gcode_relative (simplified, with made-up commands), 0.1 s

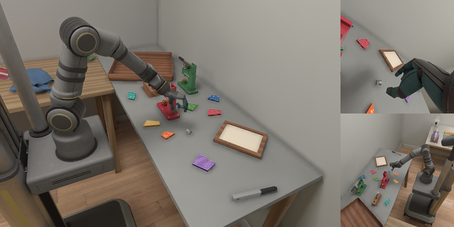R 498 5 925, 13 -12 -98, 80 -57 18, 22, tips 13 15 104, 13 63 105, 5 36 63. Base. Camera 106 -688 1473, 36 73 -58, 90 -43 3

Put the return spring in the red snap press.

G91 G1 X2.6 Y-0.2 Z-6.1 A-2.1 B1.5 C2.6 S21.8
